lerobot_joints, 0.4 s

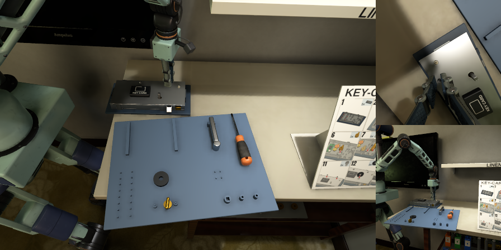R joints -13 44 47 105 -41 49 86, 354 361 60, -1 1 -100, -12 -99 -1, 14. Torso joints 309. Base. Camera 506 -229 613, -7 59 -81, 99 16 3
{"j1.pos": -12.6, "j2.pos": 44.1, "j3.pos": 47.1, "j4.pos": 105.1, "j5.pos": -41.1, "j6.pos": 49.5, "j7.pos": 86.4, "grip.pos": 10, "t1.pos": 308.6, "forward.pos": 0.0, "left.pos": 0.0, "turn_left.pos": 0.0}

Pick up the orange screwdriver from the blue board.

{"j1.pos": -5.9, "j2.pos": 42.5, "j3.pos": 52.8, "j4.pos": 104.4, "j5.pos": -41.6, "j6.pos": 54.5, "j7.pos": 72.2, "grip.pos": 36, "t1.pos": 308.1, "forward.pos": 0.0, "left.pos": 0.0, "turn_left.pos": 0.0}
